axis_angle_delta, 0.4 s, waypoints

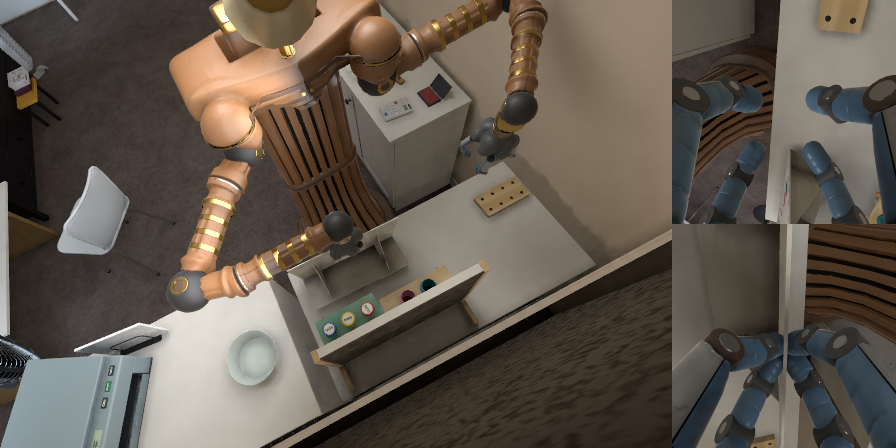R 418 -121 1065, -22 1 -97, -64 75 15, 2, tips 0 -10 178, 12 0 178, 0 12 178, -11 0 178. L 428 418 1139, -21 3 -98, 67 73 -13, 59, tips 0 40 179, 39 0 179, 0 -39 179, -40 0 179. Base. Camera 854 -187 2141, -43 7 -90, 48 86 -17

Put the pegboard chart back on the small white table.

right position: 2.0 -0.1 -1.6; rotation: 0.12 0.99 0.01 3.7; gripper: 0.0; thumb: 0.1 1.7 -1.1; index: -1.8 -1.1 -1.2; middle: -1.0 -2.0 -1.3; ring: 1.9 0.7 -1.2
left position: -0.1 0.0 0.1; rotation: 0.99 0.03 0.16 0.2; gripper: 5.9; thumb: 0.0 0.0 0.0; index: -0.1 0.0 0.0; middle: 0.0 0.0 0.0; ring: 0.0 0.0 0.0
base: 0.0 0.0 0.0
